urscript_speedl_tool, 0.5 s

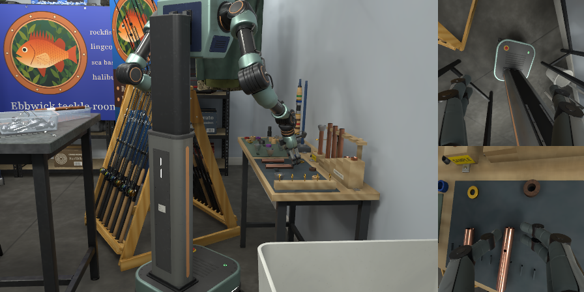R 350 450 1698, 25 91 32, 25 26 -93, 31, tips 0 -24 146, 12 23 146, -12 23 147. L -192 381 1950, 9 97 -20, 85 -19 -50, 126, tips 0 75 145, 12 -74 147, -12 -74 147. Base. Camera 496, 0 22 97, 100 -1 0

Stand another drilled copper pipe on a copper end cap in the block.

speedl(in_tool([-0.099, -0.043, -0.029, -0.46, -0.46, 0.24]), a=5) # right
rq_move(193) # right
set_thumb([0.000, 0.000, 0.000]) # right
set_index([0.000, 0.000, 0.000]) # right
set_middle([0.000, 0.000, 0.000]) # right
speedl(in_tool([0.000, 0.000, 0.000, 0.00, 0.00, 0.00]), a=5) # left
rq_move(0) # left
set_thumb([0.000, 0.000, 0.000]) # left
set_index([0.000, 0.000, 0.000]) # left
set_middle([0.000, 0.000, 0.000]) # left
set_base([0.000, 0.000, 0.000])
